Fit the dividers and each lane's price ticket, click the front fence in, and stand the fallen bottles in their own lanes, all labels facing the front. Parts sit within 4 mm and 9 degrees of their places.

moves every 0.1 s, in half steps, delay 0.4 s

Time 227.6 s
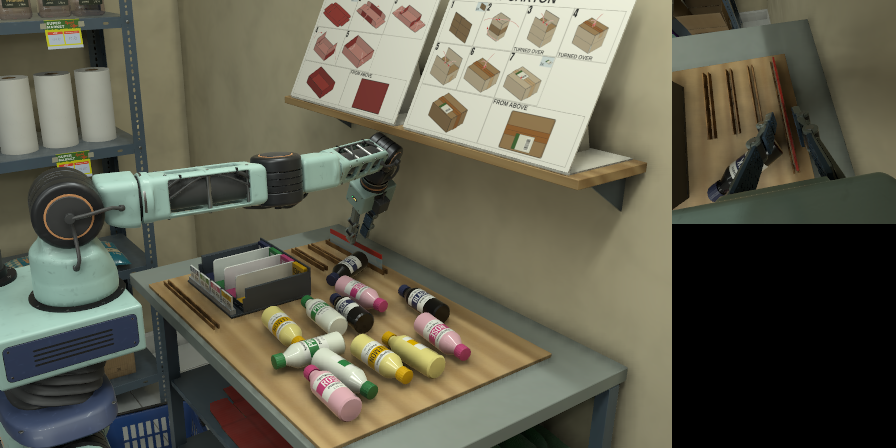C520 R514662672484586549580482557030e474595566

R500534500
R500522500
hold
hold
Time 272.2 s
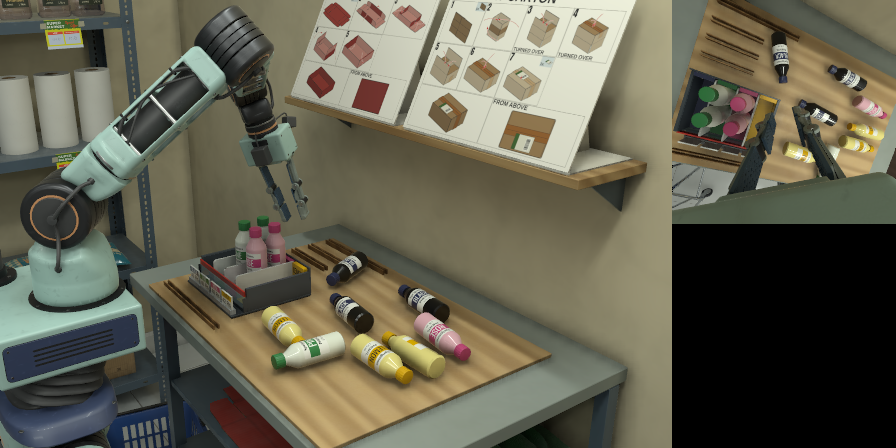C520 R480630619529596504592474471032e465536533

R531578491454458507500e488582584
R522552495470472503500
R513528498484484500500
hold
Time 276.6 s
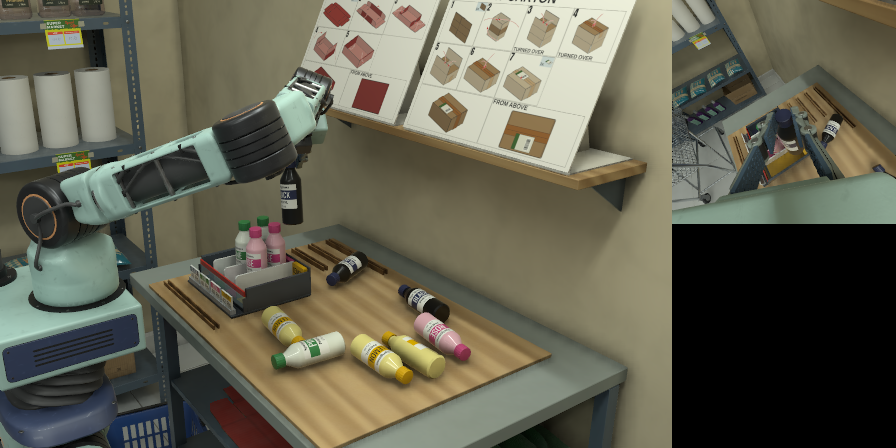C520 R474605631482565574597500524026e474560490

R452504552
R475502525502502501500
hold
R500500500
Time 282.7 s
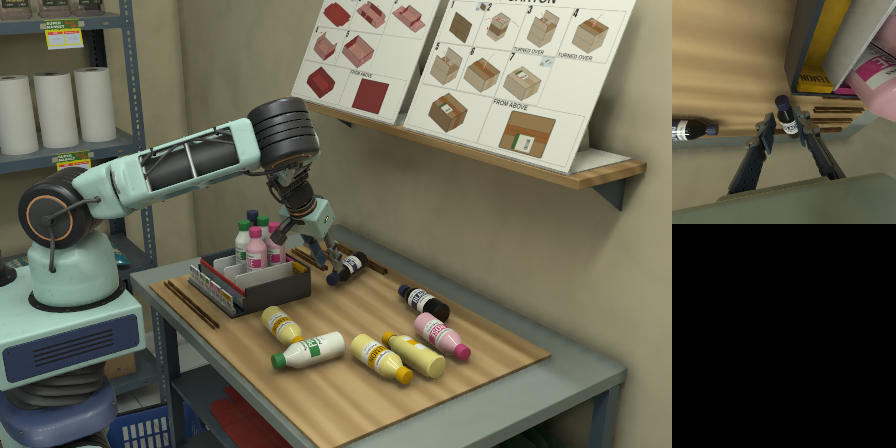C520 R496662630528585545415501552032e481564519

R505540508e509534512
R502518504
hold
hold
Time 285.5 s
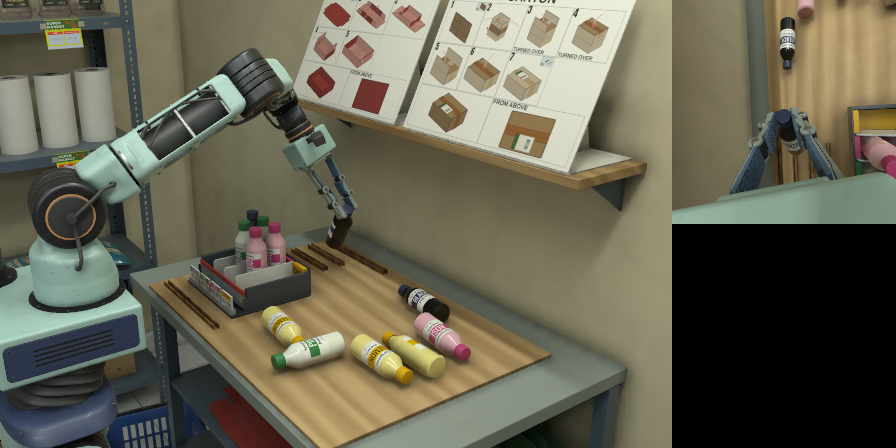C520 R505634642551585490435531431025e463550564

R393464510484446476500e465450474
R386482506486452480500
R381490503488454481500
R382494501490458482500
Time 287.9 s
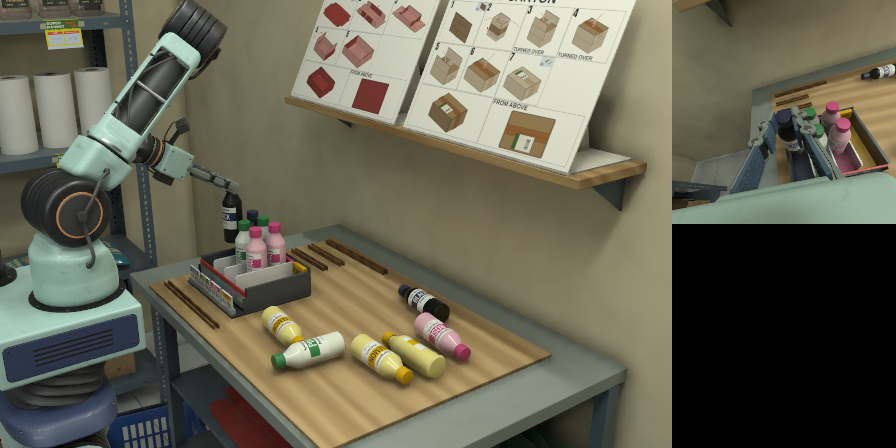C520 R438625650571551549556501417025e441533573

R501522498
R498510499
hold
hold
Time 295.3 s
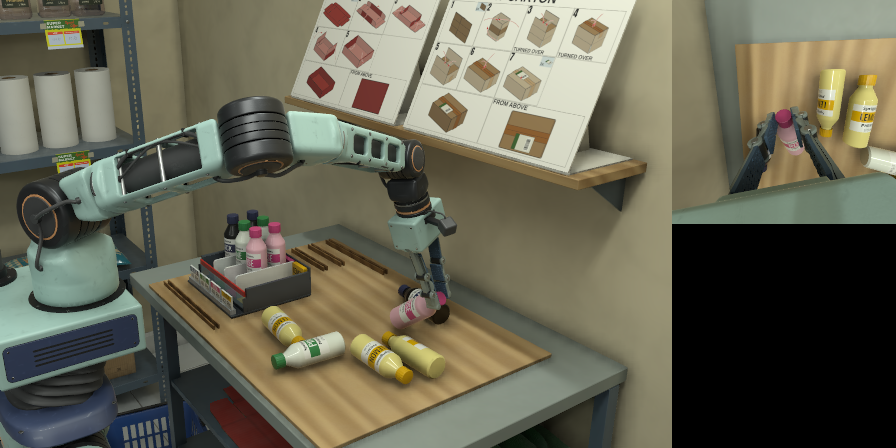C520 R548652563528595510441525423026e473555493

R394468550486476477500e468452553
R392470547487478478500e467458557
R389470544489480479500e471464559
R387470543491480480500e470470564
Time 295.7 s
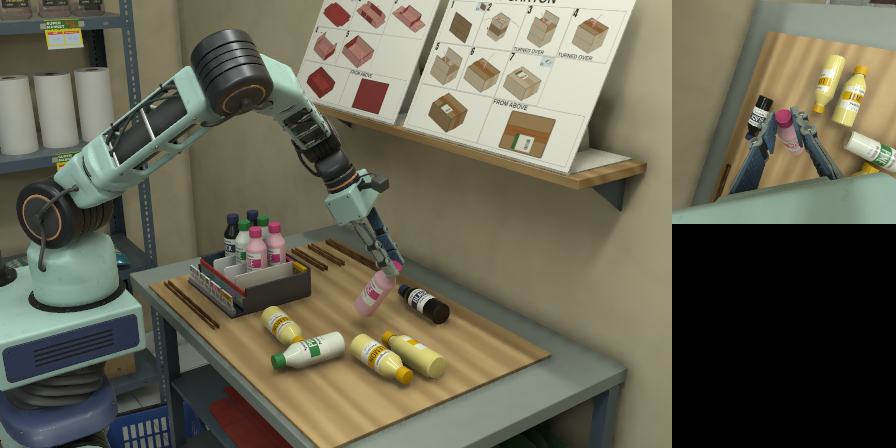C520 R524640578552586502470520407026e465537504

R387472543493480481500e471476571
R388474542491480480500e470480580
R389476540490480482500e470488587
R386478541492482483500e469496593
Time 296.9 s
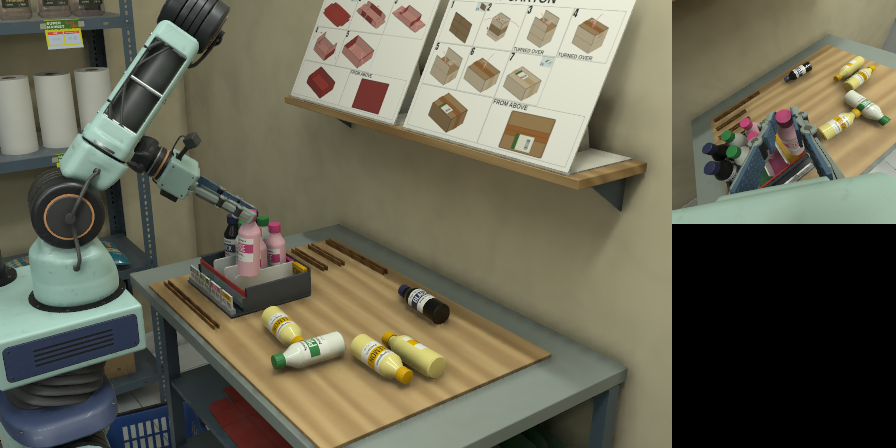C520 R450624607581556517518503402026e444524556

R527502517
R511500505500498500500
hold
hold
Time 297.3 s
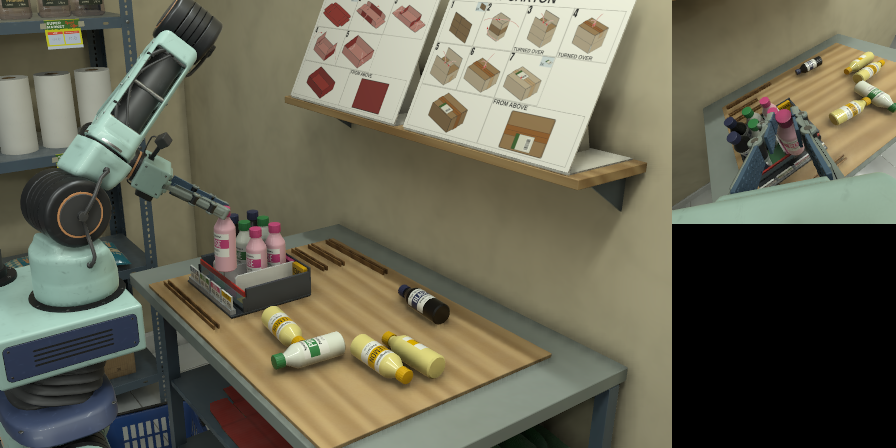C520 R439626619583553518521500402026e438531571

R503512507499500497500
R504526512500500496500
R503542511e508540537
R501552503e511544535
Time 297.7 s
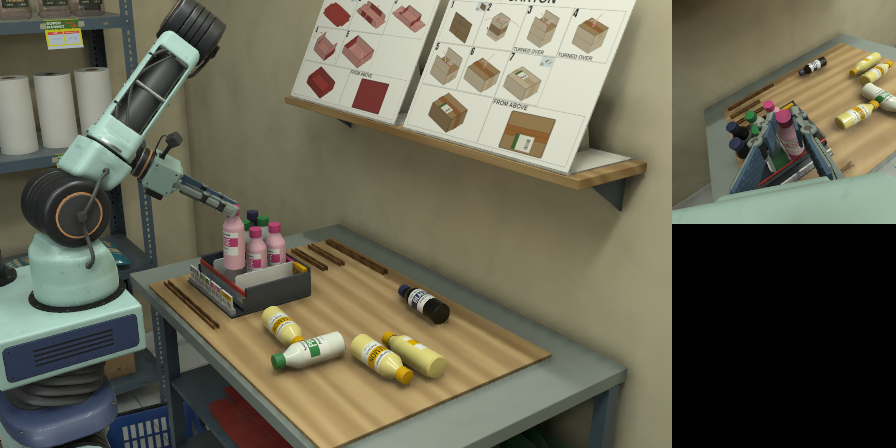C520 R443626621582553519522500402026e440531570

R501550498e507538530
R500538500e504528524
R498530499e503522518
R500522500e502516513
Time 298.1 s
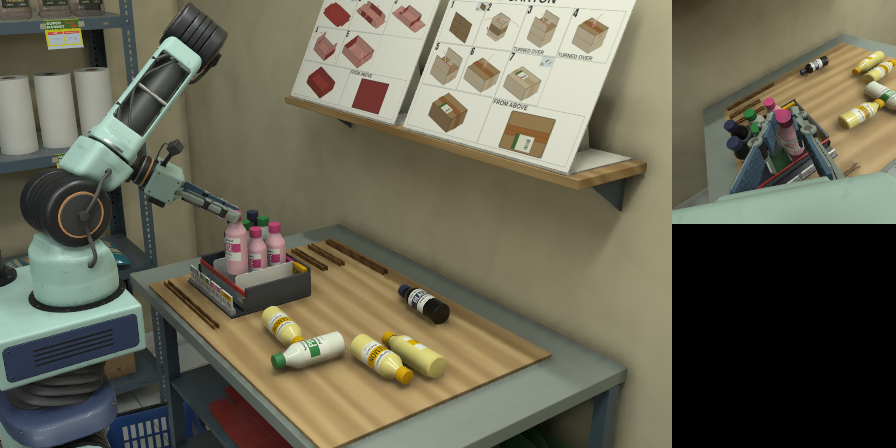C520 R443631623584551519522500402026e440536576

R500510500e501510505
hold
hold
R500502500499500502510
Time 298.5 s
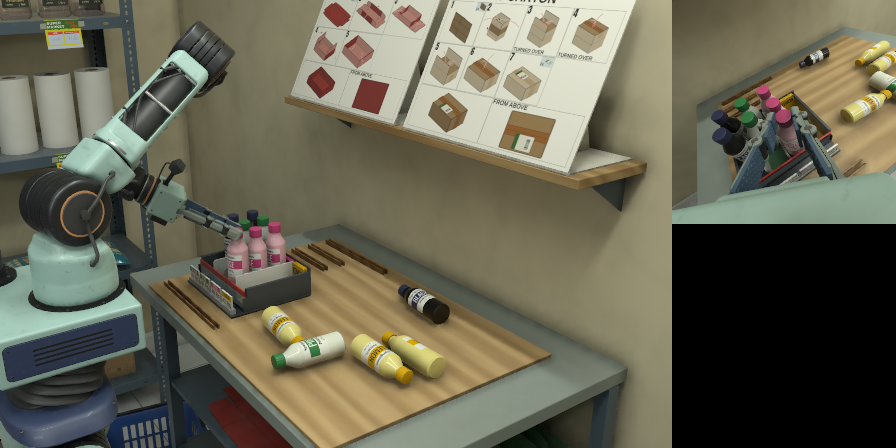C520 R444641623584552519522500402026e442543581

R500502500500500500506
hold
hold
R497490498
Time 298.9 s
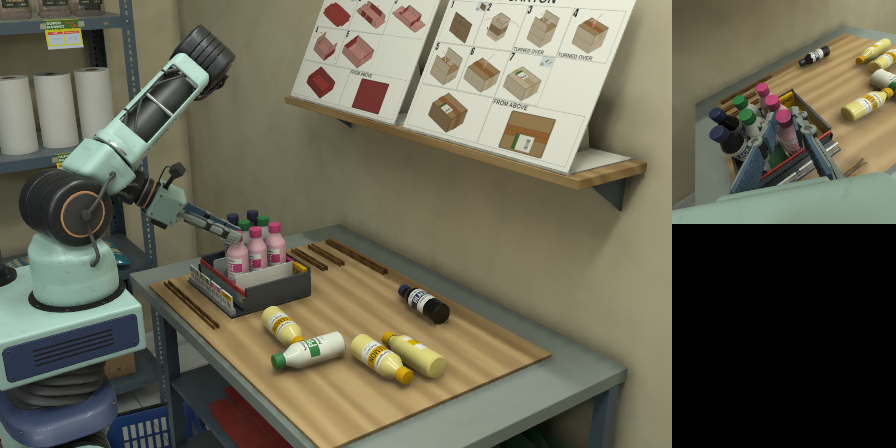C520 R444642623584551519522500402026e442544582

R488472497e487472487
R487450490499502506500e483444462
R496434479499508513500e497424428
R522440460500512523500e520424395
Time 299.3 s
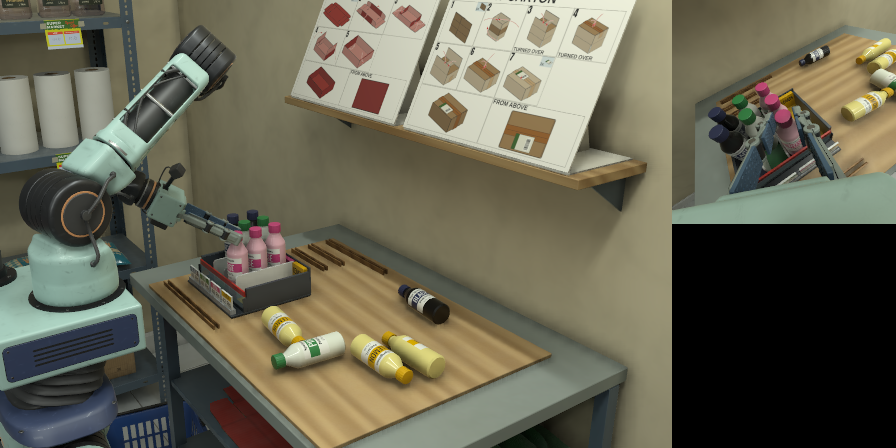C520 R444642623584551519522500403032e442544582

R549468443501514529500e538438373
R567488433502516532500e539450360
R569498429503516530500e533464358
R567500428503516530500e527476360
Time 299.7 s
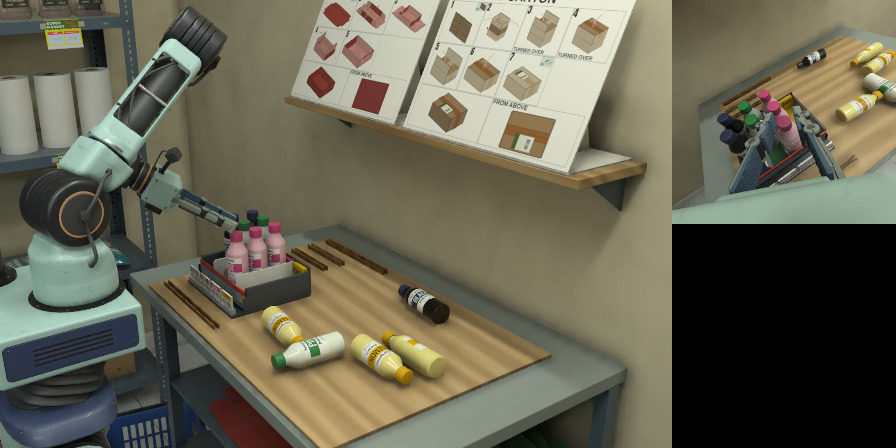C520 R442632620581555517520501402032e440534574

R570500428503516530500e524490360
R572502429505516531500e523504362
R574502425505518531500e523520362
R578502419506520532500e521536358
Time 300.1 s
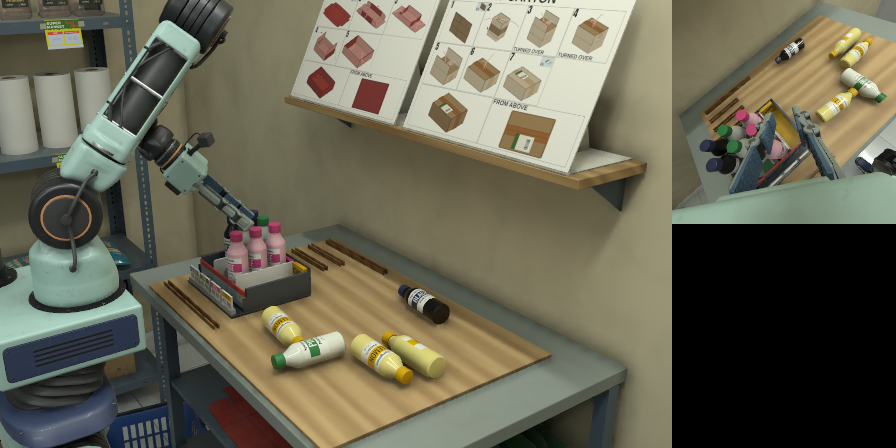C520 R454628607568573509508506400032e447522544

R581502413510520534500e516550355
R584500413511520532500e510558365
R584502413512520533500
R582502416513520532500
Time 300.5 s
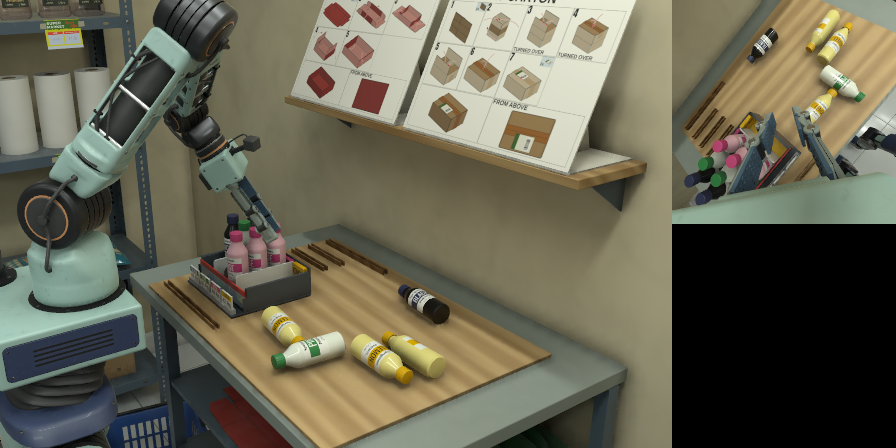C520 R469628591550587505494509401032e453523514

R584502413513520532500
R581502413513520532500
R579504417516522531500
R581510418518522532500
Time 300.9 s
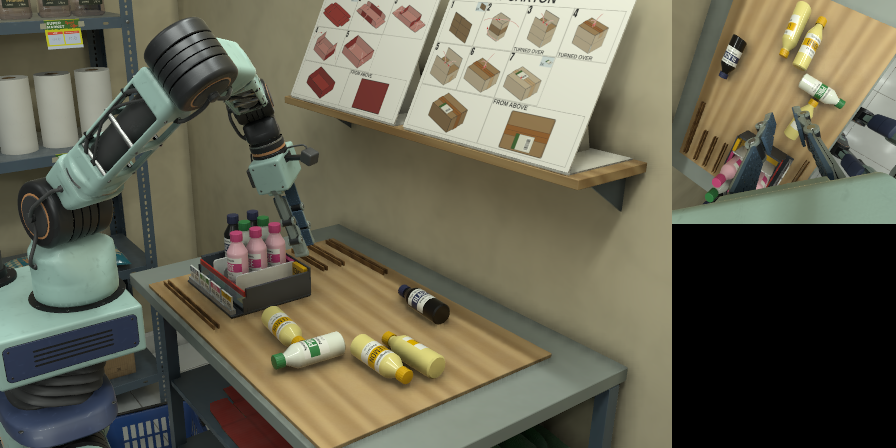C520 R487629572526596507477513404032e455536484

R579522420519522530500
R574542425521524531500
R564562434523526531500
R556582443524526529500
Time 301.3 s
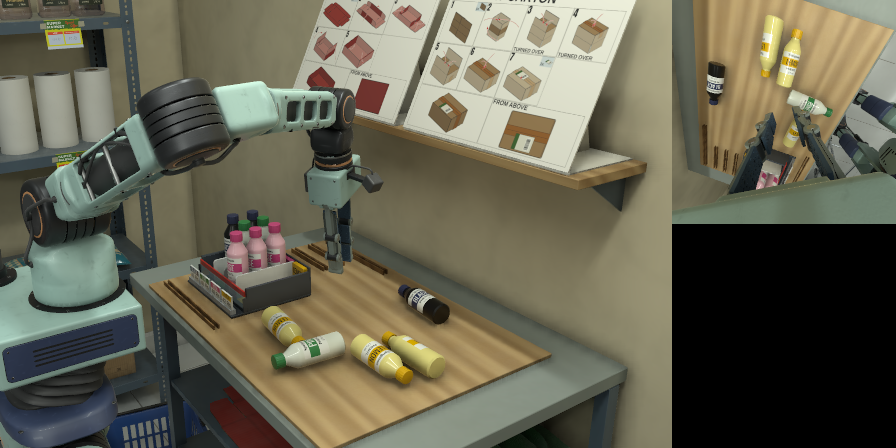C520 R505630553503599516458516411032e455551468

R548592452525524525500
R544596459523524523500
R537584466521520520500
R526566476515516514500
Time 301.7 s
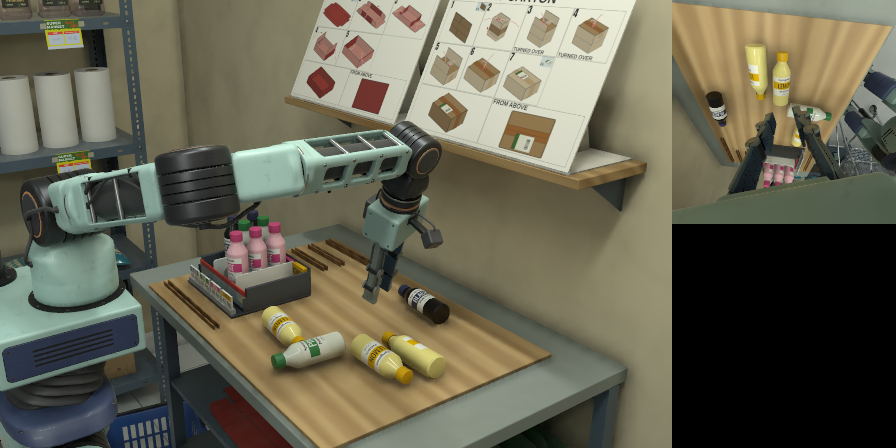C520 R520638537483593534439517423032e460569462

R517540484507510507500
R507518493502504504500
hold
hold
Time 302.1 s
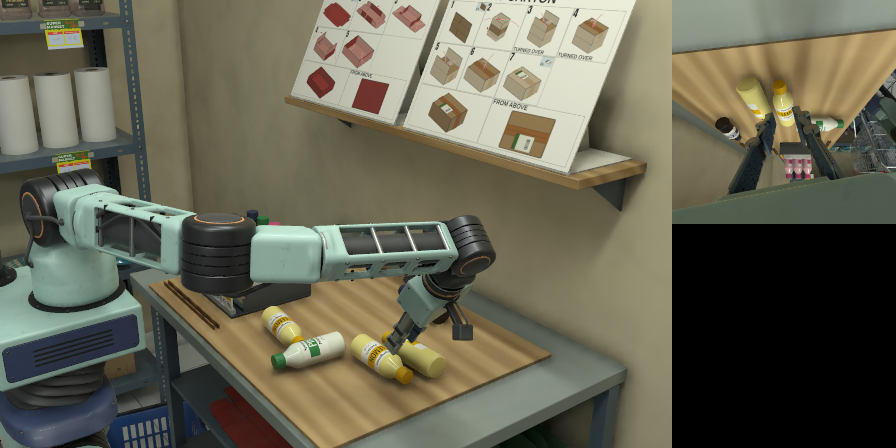C520 R529658527474580554424517438032e464591463

hold
hold
R499520509
R498542515
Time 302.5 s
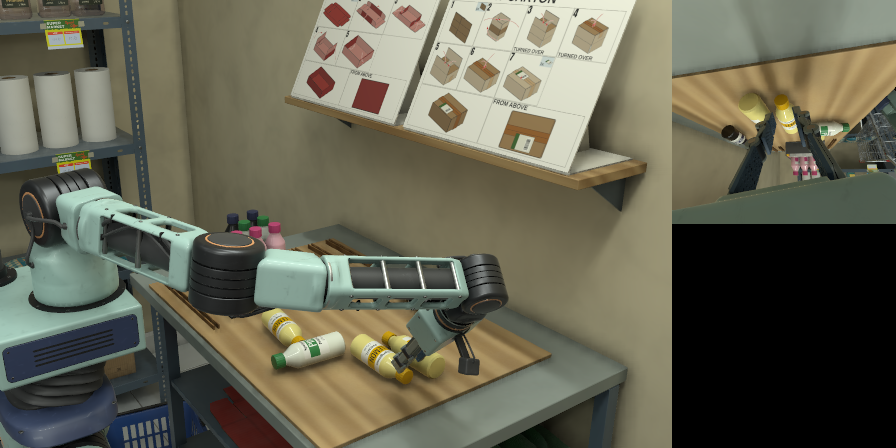C520 R532664525473577558420516442032e466596465

R497552520
R498544518
R497530512
hold
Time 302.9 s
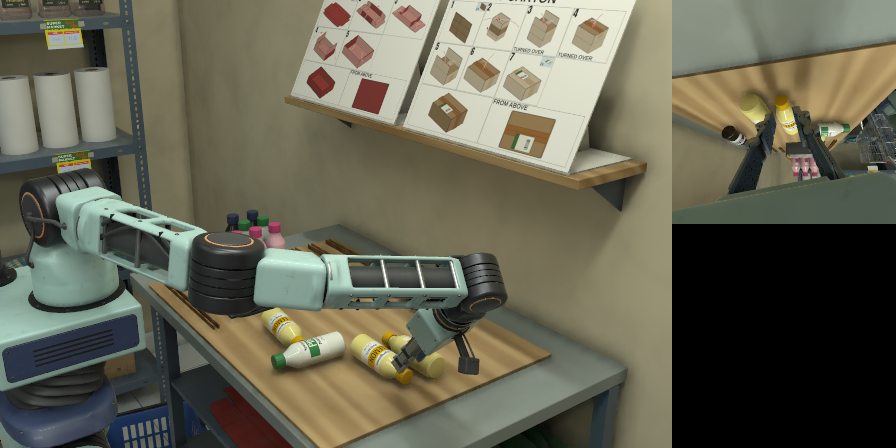C520 R532665526473577558420516442032e466596465

hold
hold
R500500500500500500468
hold
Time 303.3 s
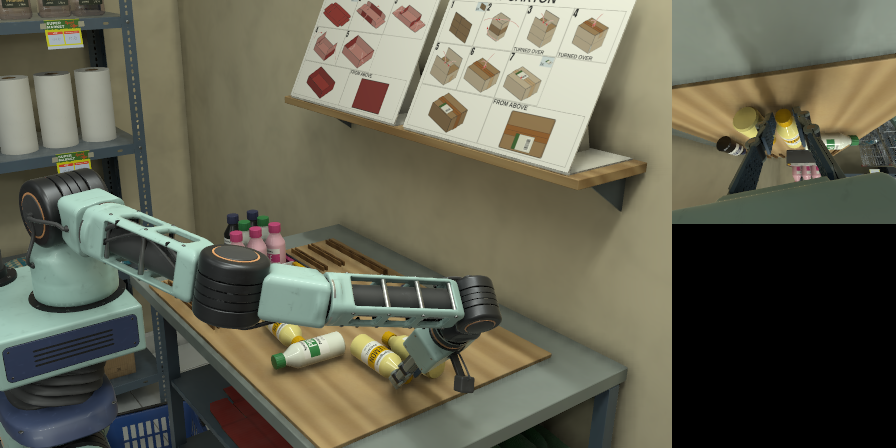C520 R531675529473577558420516442032e467601466

hold
hold
hold
hold
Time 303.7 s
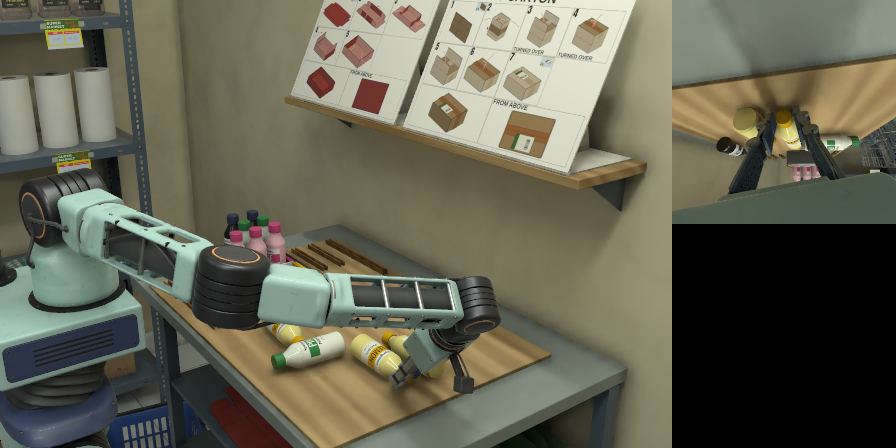C520 R531675529473577558420516442027e467601466

R500492504496500495500
R497478512486498489500
R490454524471496478500
R482432541457492467500e489384491
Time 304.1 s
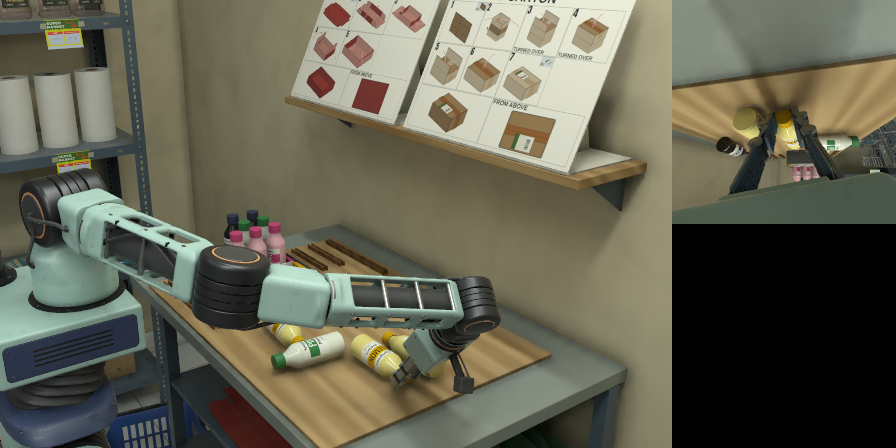C520 R531675529473577558420516442026e467601466

R471420555448490462500e494356517
R462416570445490459500e499338551
R454424580450488460500e502348581
R450434586457482462500e503374598
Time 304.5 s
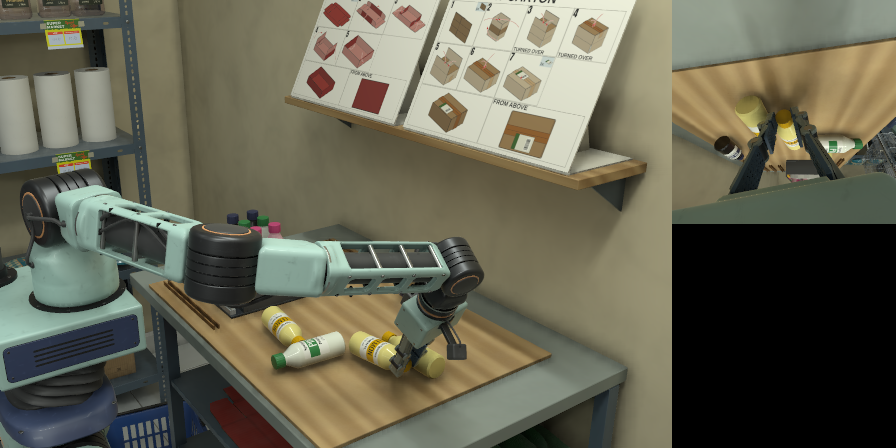C520 R530668533483588544424516438026e465592463

R448444593465474465500e505406604
R450450598472466469500e504428601
R448456597477464472500e503446595
R443456597481462470500e498454592
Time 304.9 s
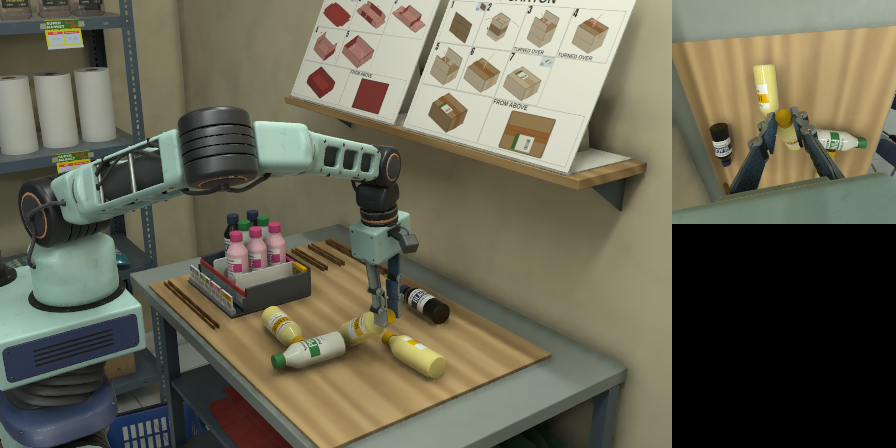C520 R522651549513599505435512425026e464558474

R438458598484462469500e491458591
R433460595487462471500e485464589
R429462590489462472500e483470586
R424462590492464471500e481474585
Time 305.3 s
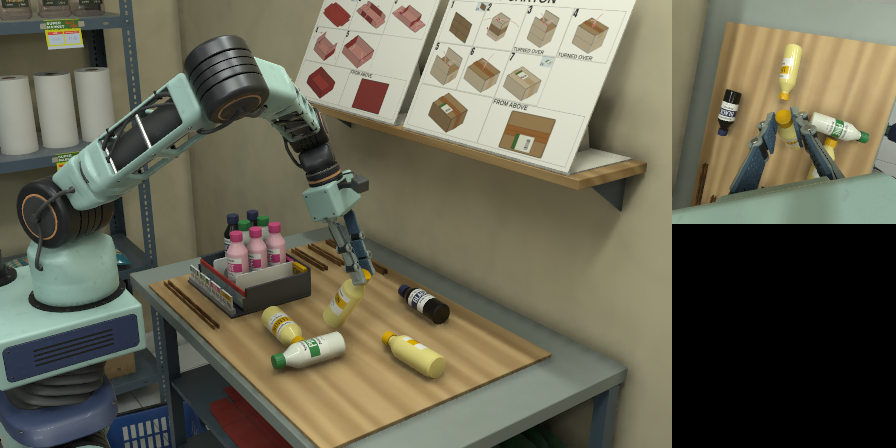C520 R512641567535593491455508411026e465540496

R423466591493466473500e483482590
R426474591494468475500e483492593
R427482593496472479500e485504598
R426490595499476483500e484514603
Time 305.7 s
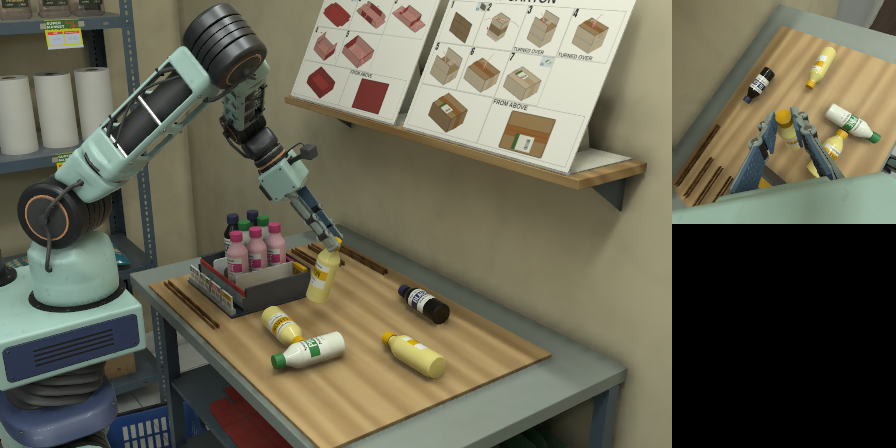C520 R496631591561579496488505401026e462532516

R436496583499482486500e486518592
R454502561501488491500e490520571
R474502535e494514541
R490502513500496500500e496506514
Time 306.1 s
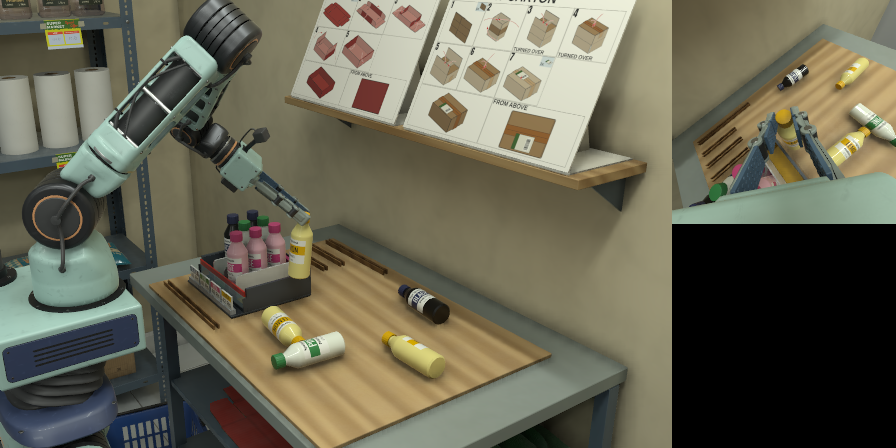C520 R479626612574566509511501401026e458529536

R498500503500498500500e498502503
Re500502500
hold
R502506501501500498500
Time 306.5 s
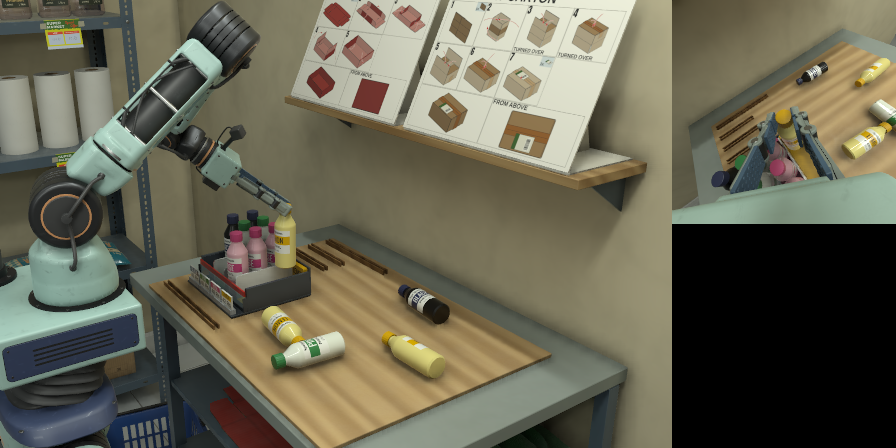C520 R471626623577562514518500402026e456533552

R503518507
R504534509501500498500
R503548507501500498500
R501552503e516538528
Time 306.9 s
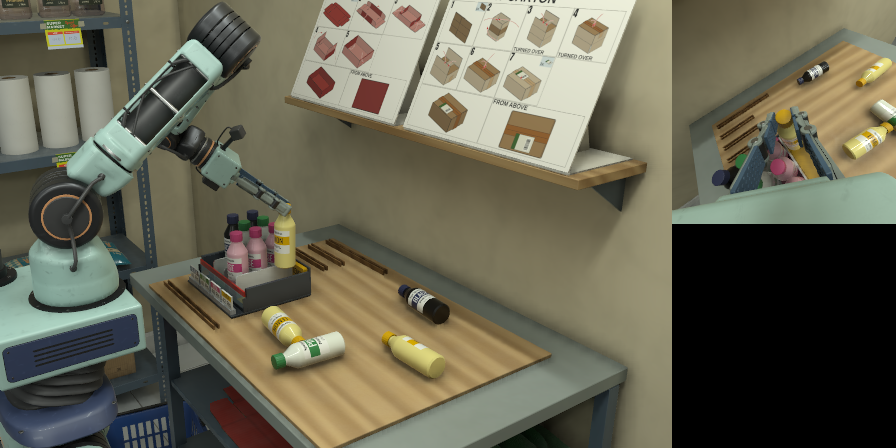C520 R471626623577562515518500402026e456533552

R498544499e515534521
R500532500
R500524500
R500516500
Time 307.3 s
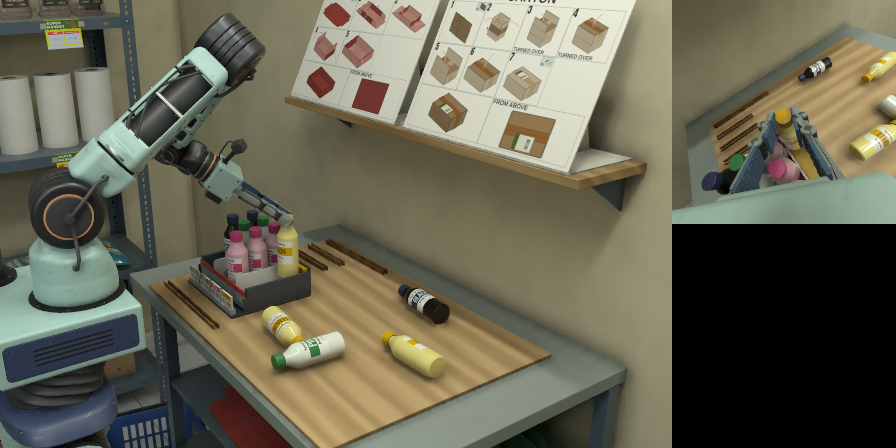C520 R471635625579560515519501402026e458538557

hold
R498502499
hold
hold
